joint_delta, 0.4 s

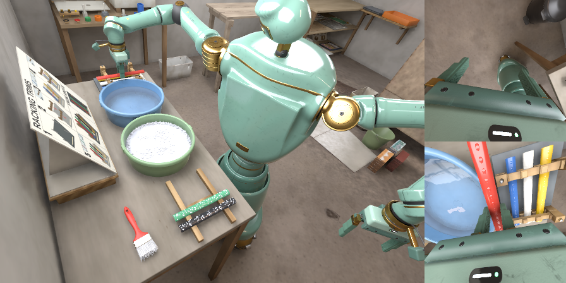R joints 84 119 -87 97 -110 93 -30, 223 -661 904, 0 1 -100, -35 -94 -1, 23. L joints 42 120 -47 130 124 -76 58, 300 470 936, 1 0 -100, 34 -94 0, 110. Torso joints 255. Base. Camera 818 209 1520, -63 -33 -70, -59 79 15

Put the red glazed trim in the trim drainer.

R481475496369530492393477 L500500500500501500500500 B500500500
